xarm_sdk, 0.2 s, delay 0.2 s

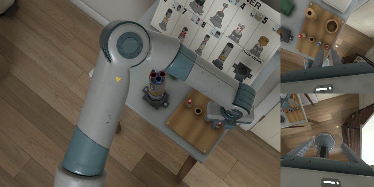R 398 -21 330, 0 0 -100, 0 -100 0, 128. L 576 273 55, 0 0 -100, 82 -58 0, 30. Camera 202 125 1253, 16 29 -94, 87 -50 -1
right.set_servo_cartesian([398.4, -20.6, 329.9, 179.9, 0.1, 0.0])
right.set_gripper_position(850)
left.set_servo_cartesian([575.6, 272.8, 54.9, -179.9, -0.2, 54.7])
left.set_gripper_position(197)

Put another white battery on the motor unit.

right.set_servo_cartesian([398.4, -20.7, 329.9, 180.0, 0.1, 0.0])
left.set_servo_cartesian([575.0, 272.3, 47.2, -180.0, -0.2, 54.7])
